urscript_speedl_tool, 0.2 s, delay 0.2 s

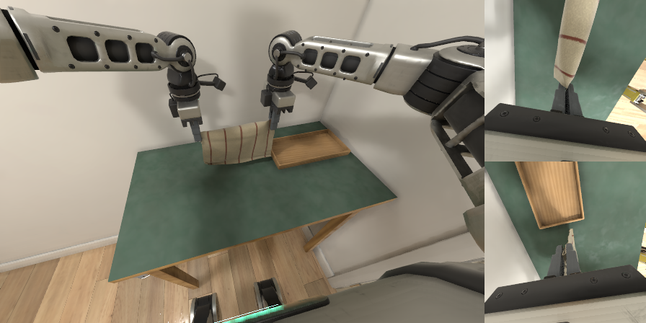R 100 312 441, 0 100 0, 26 0 -96, 6. L -131 302 372, 0 100 0, 27 0 -96, 4. Base. Head -12 48. Camera 474, 0 74 67, 100 0 0

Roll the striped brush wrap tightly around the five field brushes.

speedl(in_tool([-0.001, 0.114, 0.098, 0.00, 0.00, 0.00]), a=5) # right
rq_move(243) # right
speedl(in_tool([0.000, 0.118, 0.103, 0.00, 0.00, 0.00]), a=5) # left
rq_move(242) # left
set_base([0.000, 0.000, 0.00])
set_head([0.00, 0.00])
